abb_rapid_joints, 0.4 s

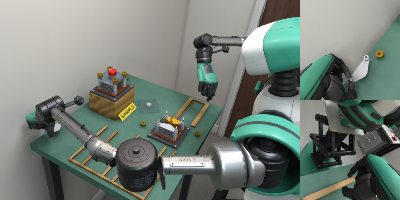R joints 111 76 -91 125 132 -90 -83, 331 -202 102, 1 1 -100, -68 73 0, 14, tips 15 26 125, 15 67 125, 6 44 75, -10 40 66, -21 39 60. L joints 96 36 -82 51 88 -49 -8, 755 265 32, 6 -1 -100, -93 35 -5, 3, tips 18 -33 107, 18 -57 108, 7 -45 63, -10 -42 56, -22 -42 51. Torso joints 166. Base. Camera 127 748 709, 36 -74 -57, -87 -48 8
T_ROB_R: MoveAbsJ [111.1,75.8,-90.7,124.8,132.1,-89.5,-82.8], vmax, fine, tool0;
T_ROB_R: g_MoveTo 13.9;
T_ROB_R: Set_thumb [15.0,26.2,124.6];
T_ROB_R: Set_index [15.0,66.6,125.1];
T_ROB_R: Set_middle [6.0,43.6,74.6];
T_ROB_R: Set_ring [-9.8,39.8,65.9];
T_ROB_R: Set_little [-21.1,38.7,60.0];
T_ROB_L: MoveAbsJ [96.3,36.4,-82.5,51.1,87.9,-49.3,-8.0], vmax, fine, tool0;
T_ROB_L: g_MoveTo 2.8;
T_ROB_L: Set_thumb [17.9,-33.2,106.8];
T_ROB_L: Set_index [18.5,-57.2,108.2];
T_ROB_L: Set_middle [6.7,-44.7,62.7];
T_ROB_L: Set_ring [-10.2,-42.3,56.2];
T_ROB_L: Set_little [-21.9,-41.7,51.2];
Set_torso [165.8];
Set_base [0.0,0.0,0.0];

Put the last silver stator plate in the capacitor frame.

T_ROB_R: g_MoveTo 13.6;
T_ROB_R: Set_thumb [15.2,26.5,124.6];
T_ROB_R: Set_index [14.7,67.0,125.1];
T_ROB_R: Set_middle [5.8,43.5,75.0];
T_ROB_R: Set_ring [-9.9,40.2,65.1];
T_ROB_R: Set_little [-20.8,38.7,59.9];
T_ROB_L: MoveAbsJ [97.9,42.9,-80.1,67.2,91.7,-54.9,-11.7], vmax, fine, tool0;
T_ROB_L: g_MoveTo 0.0;
T_ROB_L: Set_thumb [17.6,-37.8,104.4];
T_ROB_L: Set_index [19.5,-51.5,105.3];
T_ROB_L: Set_middle [6.7,-44.7,62.6];
T_ROB_L: Set_ring [-10.5,-42.1,56.4];
T_ROB_L: Set_little [-21.5,-41.6,51.1];
Set_base [0.1,0.1,0.0];
